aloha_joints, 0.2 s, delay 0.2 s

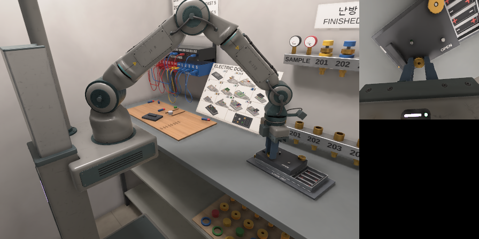R joints 43 48 -5 89 6 42 -18, 454 -418 67, 1 0 -100, -54 -84 0, 21. Torso joints 544. Base. Camera -220 -750 511, 57 72 -40, 77 -64 -5
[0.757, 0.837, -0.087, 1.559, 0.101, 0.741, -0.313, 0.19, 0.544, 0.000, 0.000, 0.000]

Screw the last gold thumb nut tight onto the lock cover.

[0.606, 0.864, -0.308, 1.559, 0.339, 0.769, 0.423, 0.11, 0.544, 0.000, 0.000, 0.000]
